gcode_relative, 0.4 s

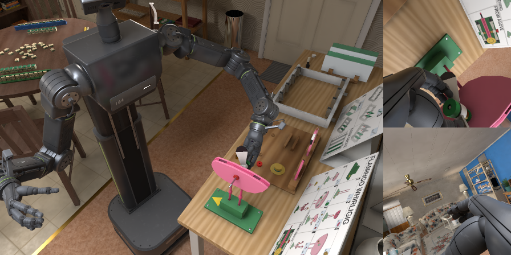R 346 -409 385, 67 70 -24, 73 -58 35, 81, tips 13 -10 103, 18 89 104, 3 90 105, -11 90 102, -24 88 86. L 533 138 219, 23 -97 1, -6 -1 100, 35, tips 13 -16 104, 19 -63 105, 5 -63 106, -8 -33 55, -18 -33 50. Base. Camera 868 -387 981, -54 47 -70, 69 73 -4

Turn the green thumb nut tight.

T1 G91 G1 X-0.4 Y-0.1 Z0.1
T2 G91 G1 X-0.5 Y0.0 Z0.0 A-0.2 B0.5 C-0.1 S34.9
